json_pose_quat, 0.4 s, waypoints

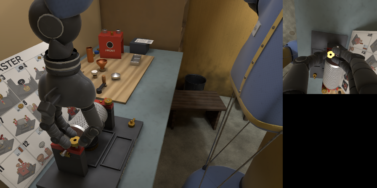R 620 377 955, 4 0 -100, 100 -2 4, 12, tips 0 -19 176, 15 15 178, -15 16 178. Camera 420 673 1293, 13 -83 -55, -98 -18 3
{"arm": {"position": [0.620, 0.377, 0.955], "rotation": [0.014, 0.713, 0.701, 0.016], "gripper": 0.012, "thumb": [0.000, -0.019, 0.176], "index": [0.015, 0.015, 0.178], "middle": [-0.015, 0.016, 0.178]}}

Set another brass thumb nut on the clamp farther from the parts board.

{"arm": {"position": [0.620, 0.378, 0.947], "gripper": 0.000, "thumb": [0.000, -0.012, 0.174], "index": [0.015, 0.011, 0.177], "middle": [-0.015, 0.010, 0.176]}}
